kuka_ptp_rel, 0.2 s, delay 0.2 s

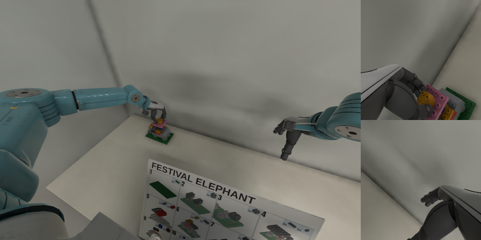R joints 99 47 -86 115 -121 81 -110, 526 -178 259, 0 0 -100, 100 0 0, 96, tips 15 -12 123, 21 106 124, 4 106 125. L joints 93 62 -100 87 84 -39 7, 581 352 140, 0 0 -100, -94 35 0, 24, tips 15 -28 124, 24 -67 125, 6 -66 125. Torso joints 301. Base. Camera 148 34 586, 70 30 -65, 40 -92 0

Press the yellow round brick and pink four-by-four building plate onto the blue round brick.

L: PTP_REL {A1 0.04, A2 0.16, A3 -0.06, A4 0.48, A5 -0.42, A6 -0.01, A7 0.51}
L: GRIP(8.6)
